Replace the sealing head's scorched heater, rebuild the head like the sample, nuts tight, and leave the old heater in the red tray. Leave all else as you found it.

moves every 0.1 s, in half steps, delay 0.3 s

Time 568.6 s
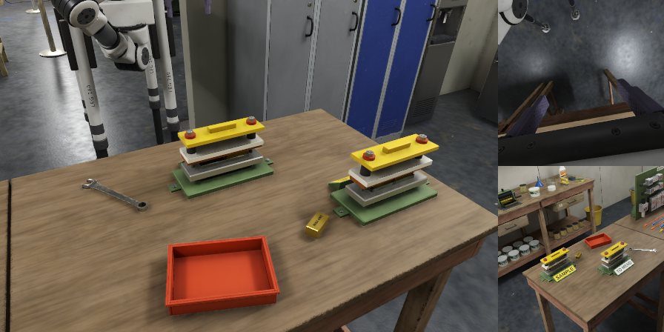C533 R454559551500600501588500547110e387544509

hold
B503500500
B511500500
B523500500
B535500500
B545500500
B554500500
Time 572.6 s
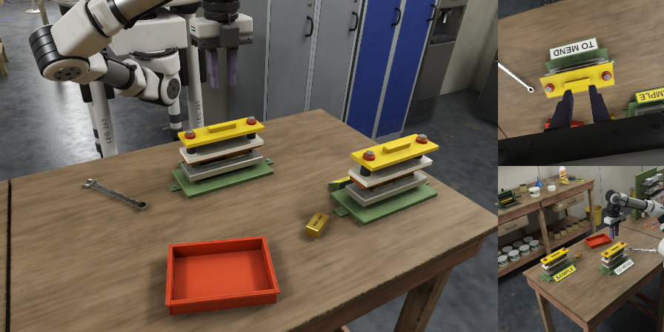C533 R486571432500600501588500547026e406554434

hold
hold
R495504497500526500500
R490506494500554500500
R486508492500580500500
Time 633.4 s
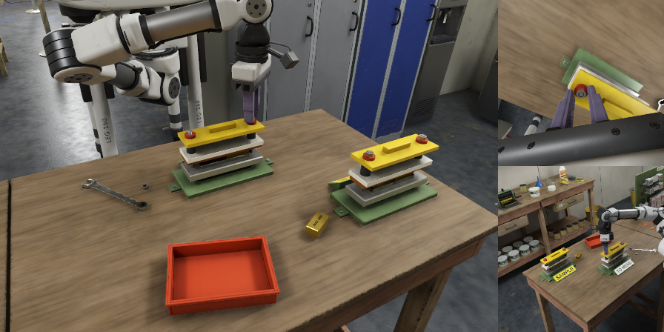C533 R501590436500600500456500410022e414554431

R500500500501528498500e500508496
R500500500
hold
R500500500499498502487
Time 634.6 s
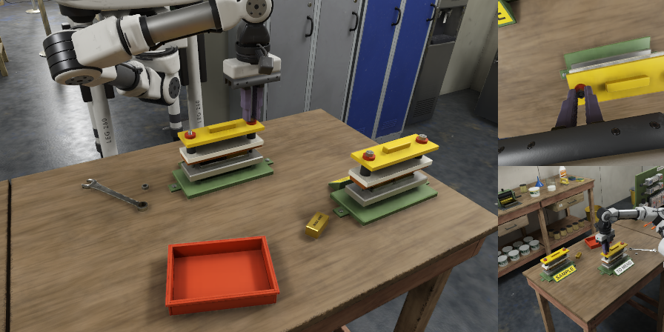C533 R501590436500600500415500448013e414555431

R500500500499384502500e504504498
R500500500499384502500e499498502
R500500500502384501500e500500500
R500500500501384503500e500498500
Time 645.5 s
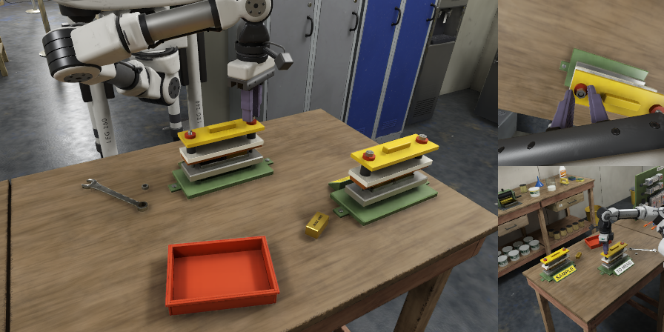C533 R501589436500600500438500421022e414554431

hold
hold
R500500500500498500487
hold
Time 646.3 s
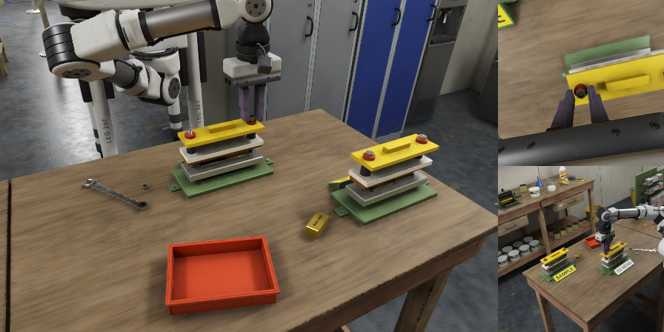C533 R501590436500600500412500453022e413552433

R500500500500492500500
R500500500500454500500
R500500500500412500500
R500500500499390502500
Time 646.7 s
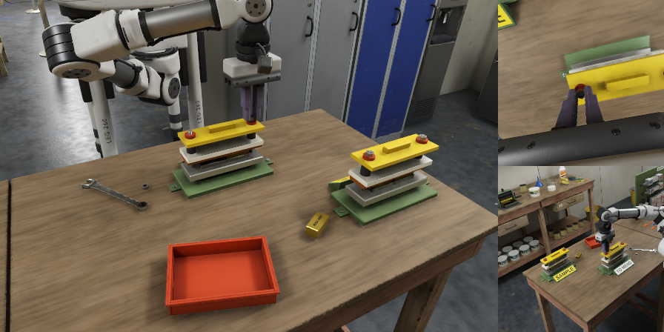C533 R501590436500600500412500453013e413553433

R500500500499386502500e517540475
R500500500500386500500e512528484
R500500500500384500500e503508495
R500500500499384502500e496496502
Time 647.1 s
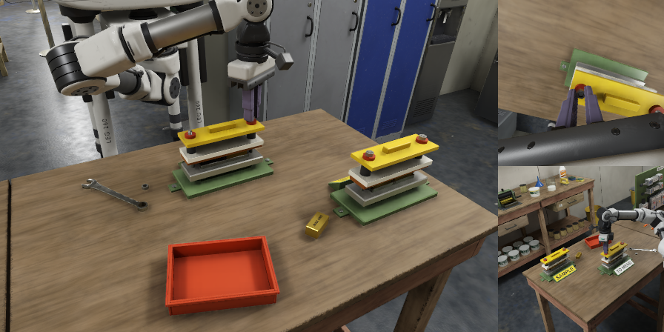C533 R501589436500600500456500410013e416560428

R498500499499384502500e500500500
R498500499499384502500e500500500
R498500499499384502500e499496502
R500500500499384502500e503502499
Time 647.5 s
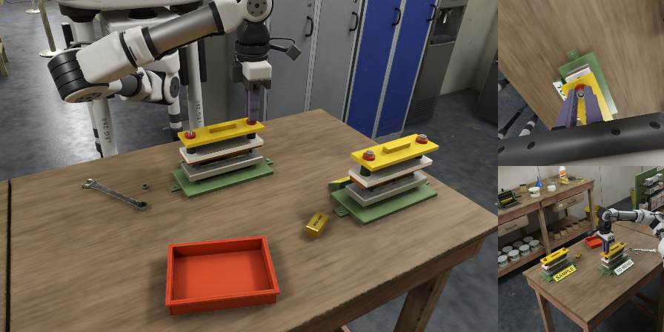C533 R501589436500600500537500407013e417562426

R500500500499384502500e503502499
R500500500501386503500e501494503
R498500499499386502500e500500500
R498500499499384502500e500500500
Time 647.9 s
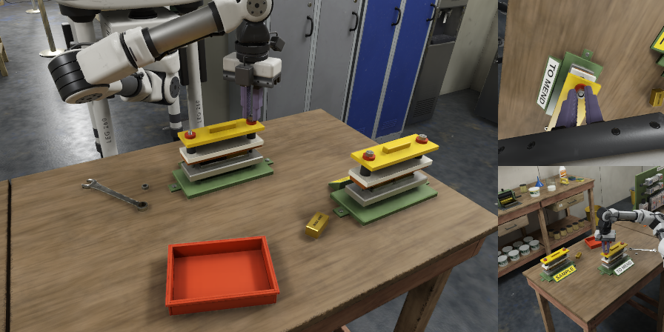C533 R501589436500600500594500465013e417563426

R500500500499384502500e499496502
R500498500499384502500e503500499
R500496500499384502500e503500499
R501496498499384502500e509512494
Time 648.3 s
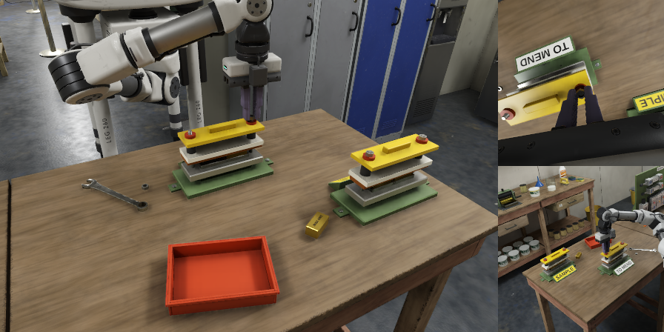C533 R501589436500600500589500545013e417563426

R500496500500392500500
R500498500502430501500
hold
R500500500499496502500
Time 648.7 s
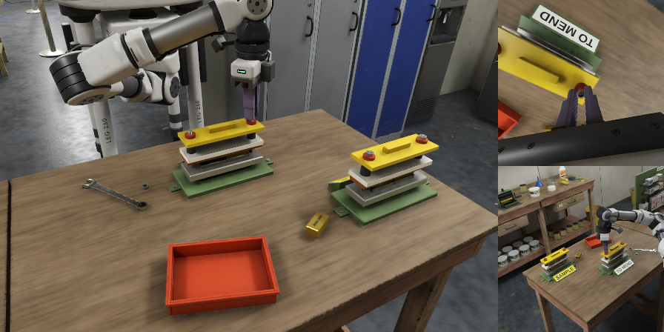C533 R501589436500600499527500596013e418564426

hold
R500500500
R500494500
R503486499500502500500
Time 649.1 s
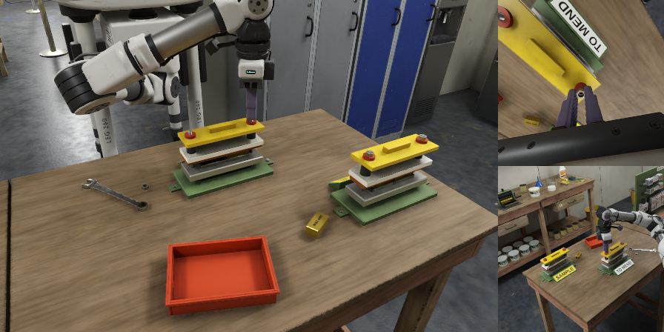C533 R501589436500600500506500600013e420567424

R515476495500516500500
R532474487500534500500
R558500474501554498500
R576534464499566497500e546478505
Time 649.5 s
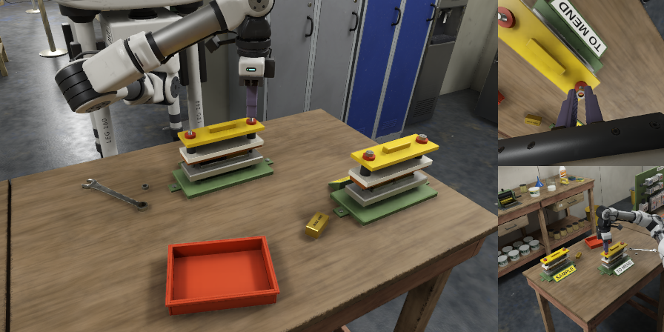C533 R502587436500600500507500600013e421567424

R578566464498572499500
R568586469498574499500
R552602476499574497500
R539610482499570497500
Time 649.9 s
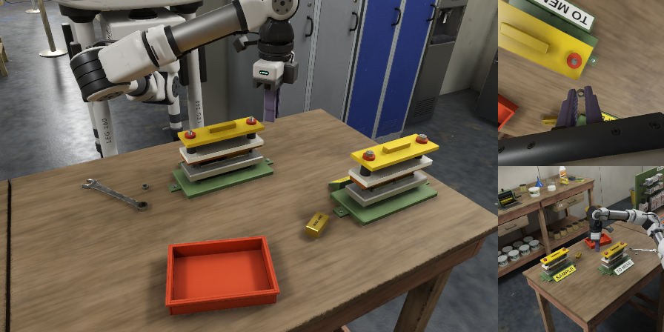C533 R514589430499600500546500589013e428561426

R522604490501554498500
R510590495501534498500
R504560498501516498500
R502534501
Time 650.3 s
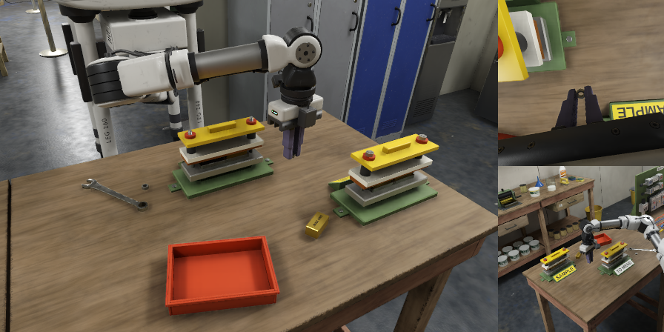C533 R524610426499600500584501555013e435565424

R500514500
hold
hold
hold
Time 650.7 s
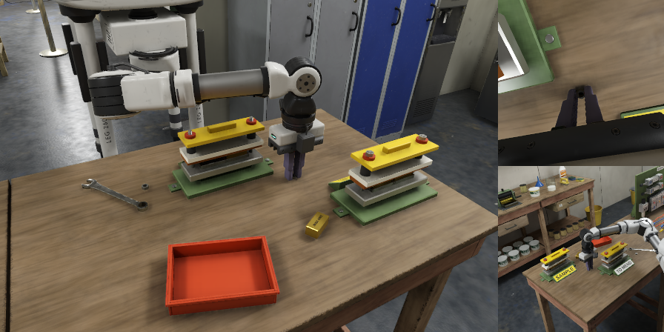C533 R525621426500600500589500545013e435570422

R500500500499500502513
hold
hold
hold
hold
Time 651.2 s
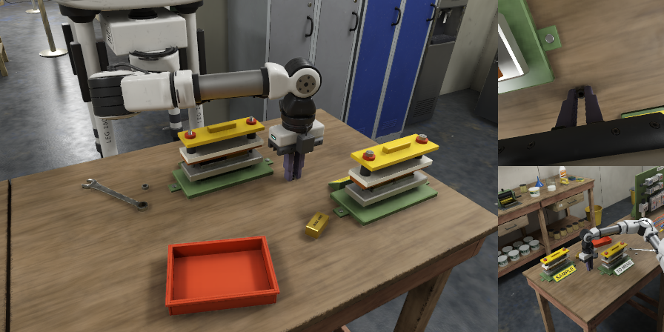C533 R525621425500600500589500546013e435570422

hold
R500496500
R500486500
R499466502500508500500
R497440501501522498500
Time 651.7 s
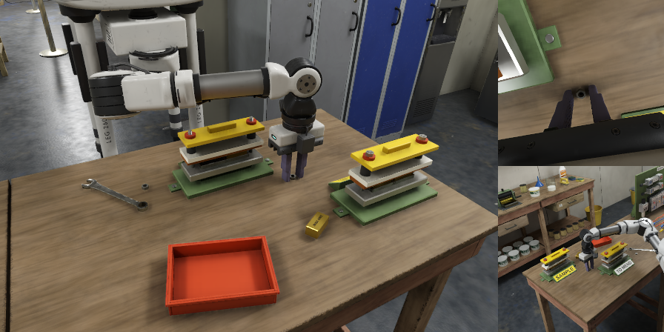C533 R525621425499600500589500546026e435570422

R493418500499542497500
R485404502500558500500
R475400503500568500500e487454520
R463402503500572500500e479460520
